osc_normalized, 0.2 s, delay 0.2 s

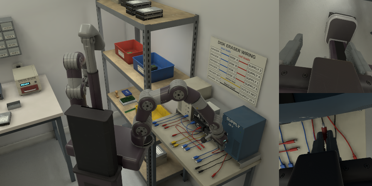R 202 -612 96, 24 -23 -94, -70 -72 0, 9. L 322 257 242, 0 0 -100, 0 -100 0, 94. Base. Camera -995 -553 1138, 81 29 -51, 31 -95 -4

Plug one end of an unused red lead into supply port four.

[0.062, 0.040, -0.034, 0.000, 0.000, 0.000, 0.99, 0.000, 0.000, 0.000, 0.000, 0.000, 0.000, -1.00, 0.000, 0.000, 0.000]
